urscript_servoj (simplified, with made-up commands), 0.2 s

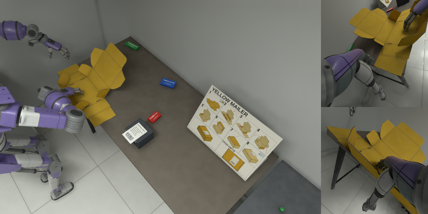R joints 86 31 -101 127 10 -85 92, 391 -4 806, 8 2 -100, 97 21 8, 96, tips 15 -20 118, 21 114 119, 4 117 120, -13 115 117. L joints 87 76 -74 102 93 -45 -21, 490 308 883, -2 1 -100, -74 67 2, 96, tips 15 12 123, 21 -105 124, 4 -106 126, -13 -107 122. Torso joints 421. Base. Camera 206 -1082 2026, 38 45 -81, 76 -65 0
right: servoj([1.4923, 0.5427, -1.7696, 2.2096, 0.1768, -1.4836, 1.5990])
right: rq_move(0)
right: set_thumb([0.015, -0.020, 0.118])
right: set_index([0.021, 0.114, 0.119])
right: set_middle([0.004, 0.117, 0.120])
right: set_ring([-0.013, 0.115, 0.117])
left: servoj([1.5148, 1.3189, -1.2846, 1.7870, 1.6222, -0.7857, -0.3741])
left: rq_move(0)
left: set_thumb([0.015, 0.012, 0.123])
left: set_index([0.021, -0.105, 0.124])
left: set_middle([0.004, -0.106, 0.126])
left: set_ring([-0.013, -0.107, 0.122])
set_torso([0.421])
set_base([0.000, 0.000, 0.0000])

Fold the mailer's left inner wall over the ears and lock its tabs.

right: servoj([1.4923, 0.5432, -1.7585, 2.1797, 0.2539, -1.4626, 1.5837])
right: set_thumb([0.015, -0.020, 0.119])
right: set_middle([0.002, 0.098, 0.126])
left: servoj([1.5192, 1.2808, -1.2995, 1.8119, 1.4236, -0.7680, -0.0769])
left: set_index([0.021, -0.106, 0.124])
left: set_ring([-0.013, -0.106, 0.122])
set_base([0.000, 0.000, -0.0003])
